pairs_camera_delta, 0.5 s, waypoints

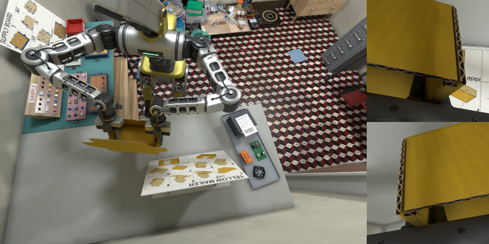R -339 77 802, -7 77 64, 100 8 0, 9. L -120 101 800, -7 78 63, 100 8 1, 9. Base. Camera 935, 3 -32 -95

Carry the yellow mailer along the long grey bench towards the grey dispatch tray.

R: position x=+1 y=+1 z=+0 rotation rx=-0.7 ry=+0.0 rz=+0.1 grip=-1 | L: position x=+0 y=+0 z=+0 rotation rx=+0.7 ry=+0.2 rz=+0.1 grip=-2 | base forward=+0 left=+0 turn_left=+4.0
